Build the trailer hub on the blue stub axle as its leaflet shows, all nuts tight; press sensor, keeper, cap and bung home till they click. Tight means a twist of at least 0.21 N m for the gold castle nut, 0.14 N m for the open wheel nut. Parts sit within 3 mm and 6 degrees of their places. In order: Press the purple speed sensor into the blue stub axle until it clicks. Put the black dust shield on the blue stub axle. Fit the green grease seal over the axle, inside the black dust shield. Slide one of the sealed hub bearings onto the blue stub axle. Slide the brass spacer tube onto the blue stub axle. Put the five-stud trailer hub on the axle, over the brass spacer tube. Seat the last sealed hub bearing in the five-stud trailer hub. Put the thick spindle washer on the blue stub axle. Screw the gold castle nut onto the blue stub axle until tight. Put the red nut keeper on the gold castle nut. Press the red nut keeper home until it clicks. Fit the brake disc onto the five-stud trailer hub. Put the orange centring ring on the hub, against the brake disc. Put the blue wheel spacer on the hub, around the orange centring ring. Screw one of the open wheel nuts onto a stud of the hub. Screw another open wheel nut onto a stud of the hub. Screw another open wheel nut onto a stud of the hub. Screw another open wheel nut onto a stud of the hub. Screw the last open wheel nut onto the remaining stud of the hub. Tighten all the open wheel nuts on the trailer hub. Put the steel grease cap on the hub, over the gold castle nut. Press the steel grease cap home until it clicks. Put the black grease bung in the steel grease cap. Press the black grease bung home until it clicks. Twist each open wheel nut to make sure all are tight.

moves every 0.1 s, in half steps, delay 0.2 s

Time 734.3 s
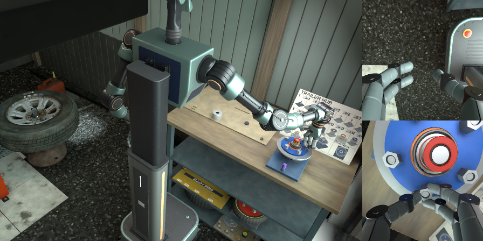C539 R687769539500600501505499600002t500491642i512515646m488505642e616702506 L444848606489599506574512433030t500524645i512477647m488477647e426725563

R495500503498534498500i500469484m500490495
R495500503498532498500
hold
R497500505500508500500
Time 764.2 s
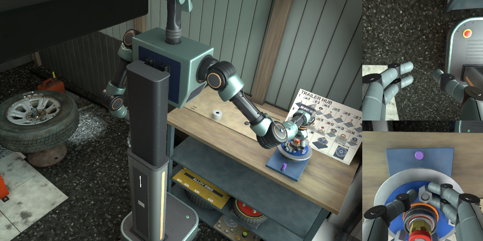C539 R664769534499600500417499555012t500486646i512515647m488515647e607702479 L444848606489599506574512433030t500524645i512477647m488477647e426725563

R498498500500502498500m500498499
Ri500496498
Ri500495498
Ri500495498m500498499
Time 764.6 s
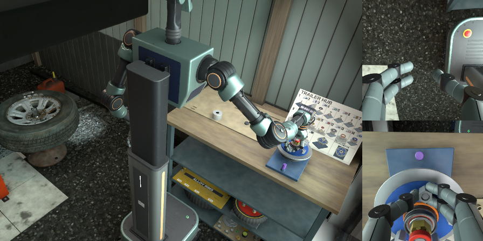C539 R664769534499600500417500556006t500489646i512513647m488512647e607702479 L444848606489599506574512433030t500524645i512477647m488477647e426725563

hold
Ri500496499
Rt500502500
R500500500500502500500t500503499m500498500
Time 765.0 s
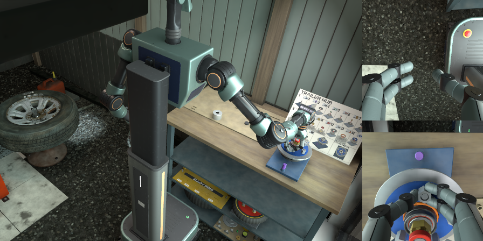C539 R664769534499600500417500556006t500488646i512511646m488512646e607702479 L444848606490599506574512433030t500524645i512477647m488477647e426725563

R500500502500516500500i500497499
R500500502500532500500t500503498
R500500502500538500500t500503498i500499500
R500500502500540500500t500504498
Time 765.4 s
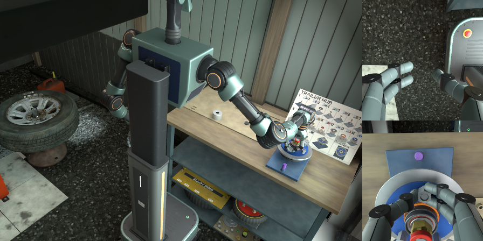C539 R664769534499600500420500560005t500489646i512511647m488511647e607702479 L444848606490599506574512433030t500524645i512477647m488477647e426725563

R500500502500542498500i500501500m500497499
R502500502500542498500t500505498m500496498
R502500502502542500500t500506498m500495497
R503498503502538500500t500504499
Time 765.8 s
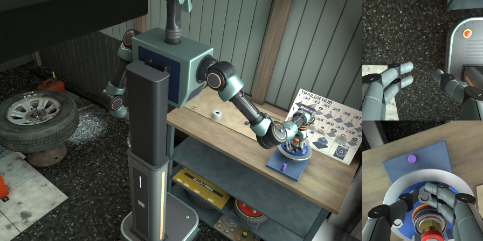C539 R664769534499600500440500580006t500488645i512511647m488512647e607702479 L444848606490599506574512433030t500524645i512477647m488477647e426725563

R503498503500524498500
hold
Rt500499500m500497500
Ri500499501m500495500
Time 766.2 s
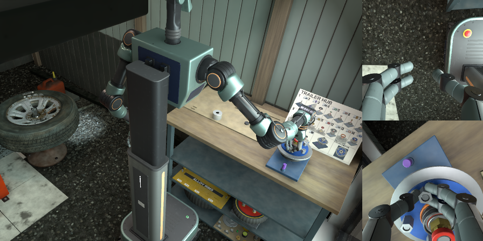C539 R663769533499600500461500592006t500489645i512512646m488513647e607701479 L444848606490599506574512433030t500524645i512477647m488477647e426726563

R503500503502502498500m500494500
Rt500502499i500499500m500496499
Rt500504499m500499499
Rt500508498i500498498m500498499
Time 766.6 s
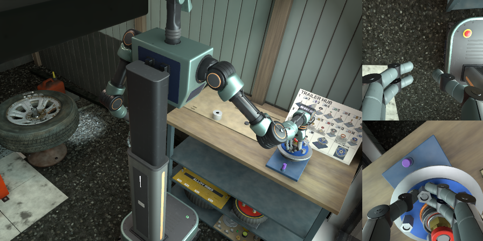C539 R664769534499600500462500592006t500487646i512512647m488510647e607701479 L444848606490599506574512433030t500524645i512477647m488477647e426725563

Rt500510498
R498498500t500512497i500495497
Rt500513495i500492496m500499500
R496498501t500514494i500489496
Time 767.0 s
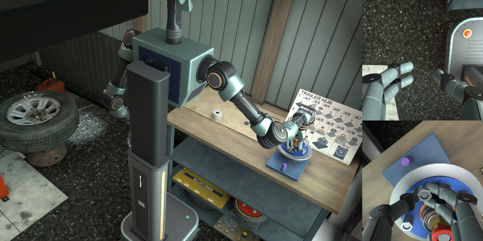C539 R664769534500600500462500593004t500491646i512514647m488509646e607701479 L444848606489599506574512433030t500524645i512477647m488477647e426725563

Rt500511494i500486496
Rt500509494i500484495
hold
hold
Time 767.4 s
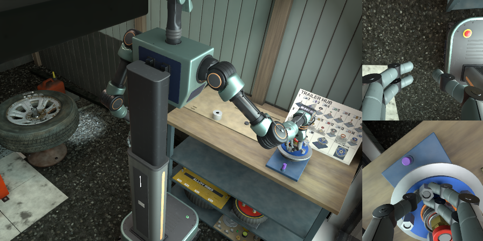C539 R664769534500600500462500593001t500494645i512516648m488508646e607701479 L444848606489599506574512433030t500524645i512477647m488477647e426725563

Rt500498500
Rt500498501
Rt500498501
Rt500502501
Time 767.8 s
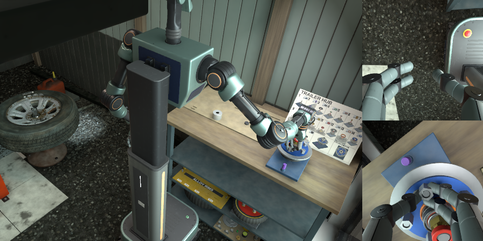C539 R664769534500600500462499593002t500493644i512515648m488508646e607701479 L444848606489599506574512433030t500524645i512477647m488477647e426725563

Rt500504500i500489496m500501501
Rt500503499i500495498m500501500
Rt500500499i500501500m500502500
Rt500497499i500503500m500503500
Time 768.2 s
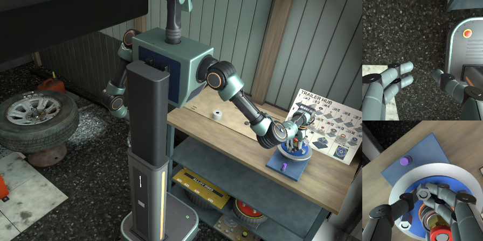C539 R664769534500600500462500593004t500489647i512512647m488508647e607701479 L444848606489599506574512433030t500524645i512477647m488477647e426725563

R498496498t500496499i500504500m500505500
R498472500t500494500i500505500m500506500
R498440500t500492500i500506500m500509500
R503432497500516500500t500494500i500503499
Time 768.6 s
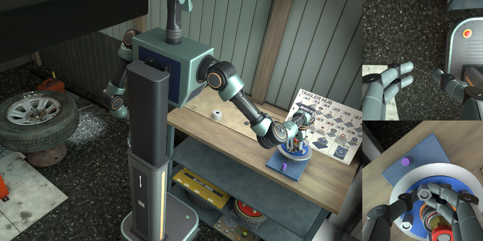C539 R664769534500600500462500593010t500487646i512516647m488511647e607701479 L444848606489599506574512433030t500524645i512477647m488477647e426726563

R509446492500538500500
R514468489500556500500
R518488488500564500500
R520496489500568502500
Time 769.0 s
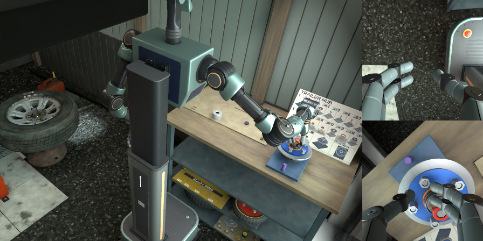C539 R665758533500600500474500597023t500479646i512520647m488519647e611693475 L444848606489599506574512433030t500524645i512477647m488477647e426725563

R519498492500570500500
R519498494500570500500
R520498496500570500500
R520498500500570500500
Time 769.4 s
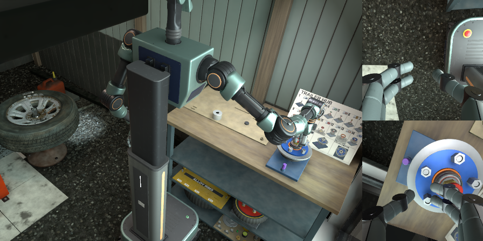C539 R669757531499600500522500597024t500479646i512520646m488520647e612692476 L444848606489599506574512433030t500524645i512477647m488477647e426725563

R521498502500570498500
R521498504500570498500
R522500506500570500500
R517518504500558500500
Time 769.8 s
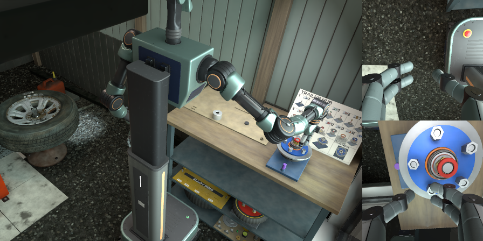C539 R674757531500600501567500574024t500479646i512520646m488520647e613694480 L444848606489599506574512433030t500524645i512477647m488477647e426725563

R511538504500542500500
R505552503500522498500
R500556502500510498500
R498540498
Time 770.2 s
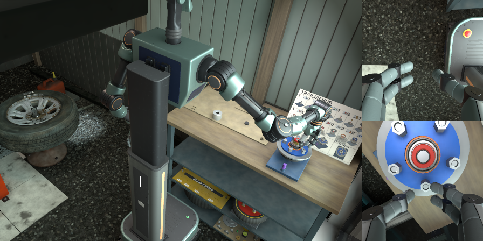C539 R678761531499600501591500540024t500479646i512520646m488520647e613699486 L444848606489599506574512433030t500524645i512477647m488477647e426725563

hold
hold
R496496501500498500500
hold
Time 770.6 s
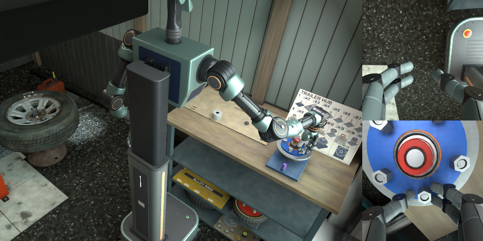C539 R679769532500600501593500536024t500479646i512520646m488520647e611703490 L444848606489599506574512433030t500524645i512477647m488477647e426725563

hold
Rt500505500i500495500m500495500
Rt500515498i500490500m500490500
hold
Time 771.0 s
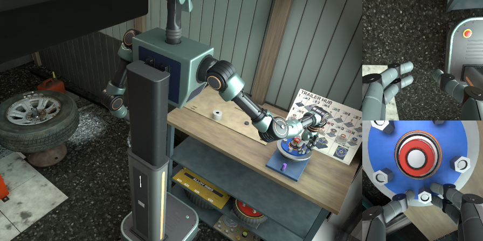C539 R679769532500600500593500537024t500479646i512520646m488520647e611703490 L444848606489599506574512433030t500524645i512477647m488477647e426725563

Ri500492500m500491499
Rt500510498i500495500
Rt500514496i500493499m500491498
Rt500518493i500491498m500489497
Rt500521490i500488496m500485495
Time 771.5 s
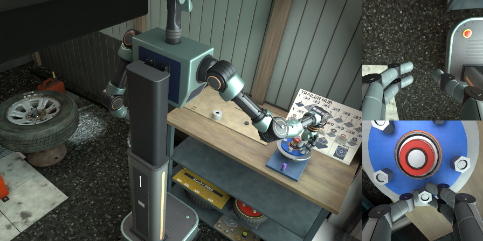C539 R679769532500600501593500537006t500490646i512512648m488513648e612703490 L444848606489599506574512433030t500524645i512477647m488477647e426725563

R500500500t500523486i500484493m500482492
Rt500524484i500481491m500479490
Rt500526482m500478490
hold
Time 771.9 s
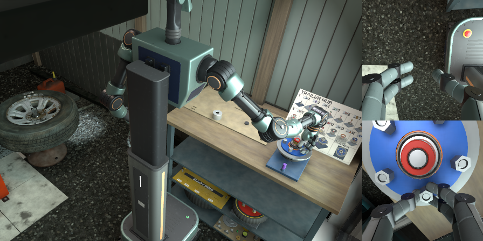C539 R678769532500600501593500537006t500491646i512514649m488514649e611703489 L444848606490599506574512433030t500524645i512477647m488477647e426725563

hold
R498498500500514500500
R498498500500528500500
R500498498498534500500
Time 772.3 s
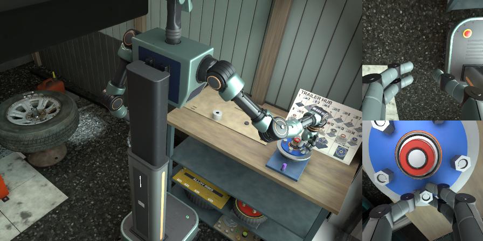C539 R679769532500600501593499536004t500492644i512513648m488513648e611703489 L444848606489599506574512433030t500524645i512477647m488477647e426725563

R500498498498536502500
R500498498498534502500t500502500i500497499
R501502494498532502500t500499502
R501502494498522502500t500497503i500511504
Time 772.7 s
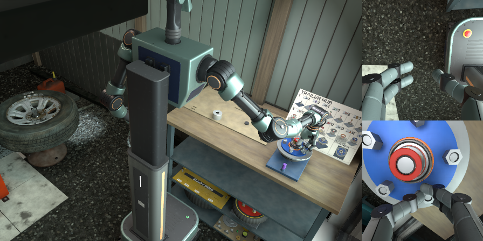C539 R678769533501600501599499513000t500497642i512501643m488518649e611703489 L444849606490599506574512434030t500524645i512477647m488477647e426725563

Ri500520507
Rt500504500i500526509
Rt500508497
R498502492t500507497i500519507m500482493
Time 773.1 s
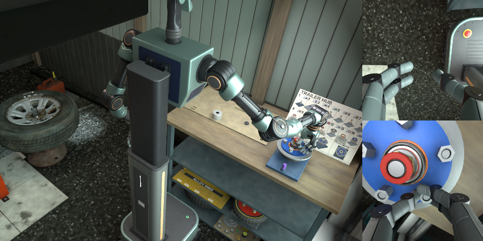C539 R679769533500600501600500501000t500490646i512500643m488515649e612703490 L444849606489599506574512433030t500524645i512477647m488477647e426725563

R498496492t500502499i500505502m500493498
R500490492t500499500i500499499m500499500
R500482492t500497500i500501499m500500499
R498474492t500496500i500502499m500503499
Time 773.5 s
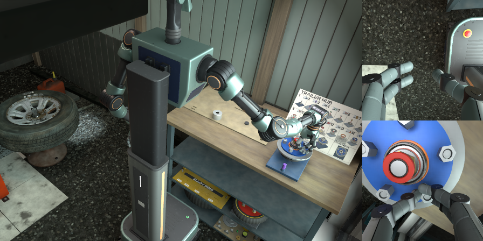C539 R678768533500600501600500501003t500490646i512502644m488518650e612703490 L444849606490599506574512433030t500524645i512477647m488477647e426726563

R496474493t500495499i500504499m500504499
R496478493i500509502m500500499
Ri500509503m500497499
R500494500i500508503m500496499
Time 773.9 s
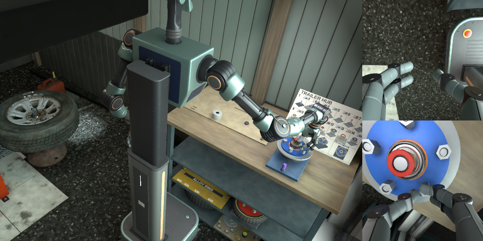C539 R679764532500600500600500500009t500486646i512504643m488519649e612701488 L444848606489599506574512433030t500524645i512477647m488477647e426725563

hold
Rm500498499
hold
Ri500501500m500499499
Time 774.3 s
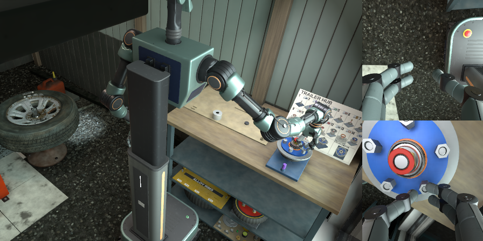C539 R679763532500600500600500501013t500484646i512513646m488516648e613700488 L444848606489599506574512433030t500524645i512477647m488477647e426725563

R498498498500490498500t500495500i500507501m500505500
R498498500502474498500m500505500
R500498500502460500500i500505500
R500498500500450500500t500498500
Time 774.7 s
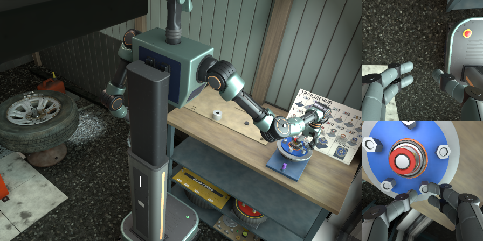C539 R679763532500600500600500506018t500482646i512517647m488517647e613700488 L444848606489599506574512433030t500524645i512477647m488477647e426725563

R500498500500444500500
R500500500500442500500
R500510500500452498500
R498530500500474498500
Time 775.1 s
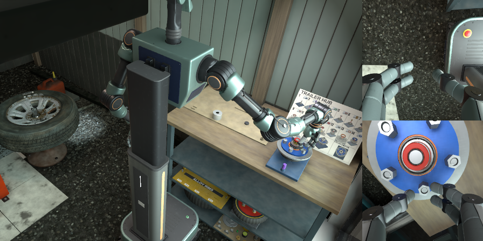C539 R679764532500600501591500541024t500479646i512520647m488520647e613700488 L444848606489599506574512433030t500524645i512477647m488477647e426725563

R496534501500492500500
R496520501
hold
hold
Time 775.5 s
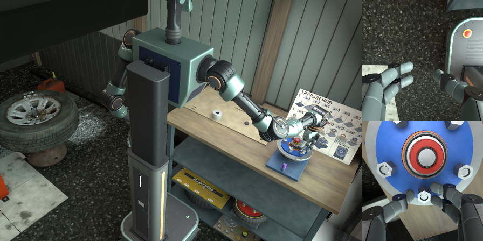C539 R679769532500600501583500556024t500479646i512520646m488520647e612702490 L444848606489599506574512433030t500524645i512477647m488477647e426726563

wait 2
R498496498500504500500
R497496497500506500500
hold
R495498497500502500500
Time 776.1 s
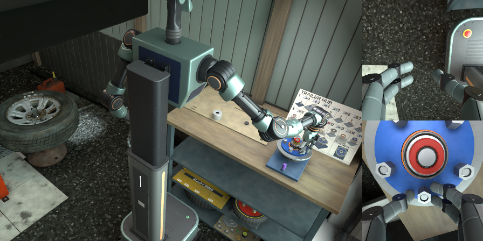C539 R679769532500600501583500555024t500479646i512520646m488520647e612703490 L444848606489599506574512433030t500524645i512477647m488477647e426725563

hold
hold
hold
Rt500509500i500491500m500491500
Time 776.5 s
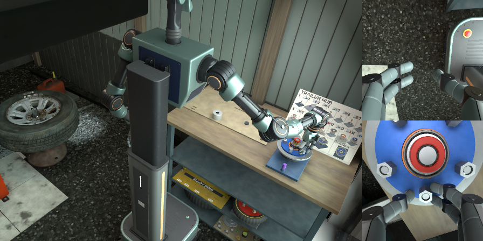C539 R679769531500600501584500554024t500479646i512520647m488520647e612702489 L444848606489599506574512433030t500524645i512477647m488477647e426725563

Rt500514499i500490500m500490500
Rt500512499i500490500
Rt500507499i500489499m500491499
Rt500510497i500487497m500489497
Rt500514495i500484496m500486496
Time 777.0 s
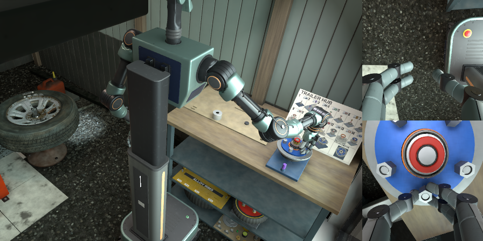C539 R679769531500600501584500554009t500488646i512514647m488513648e612702489 L444848606489599506574512433030t500524645i512477647m488477647e426725563

R498498498t500516494i500484494m500487495
Rt500518492i500483492m500486493
Rt500521489i500485492m500487492
hold
hold
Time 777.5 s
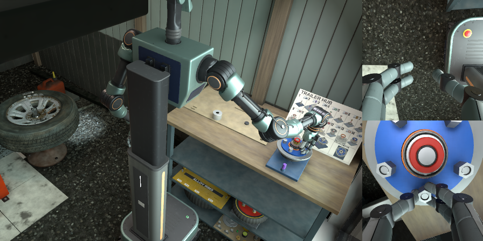C539 R679769531500600501584499554005t500490646i512512649m488511648e612702489 L444848606489599506574512433030t500524645i512477647m488477647e426725563

hold
R500498500500516500500t500504497i500495497m500495498
R500498498500532500500t500506497i500492496m500492498
R499498496500538500500t500507496i500490494m500489497
R499498496498538498500t500511494i500488493m500487496
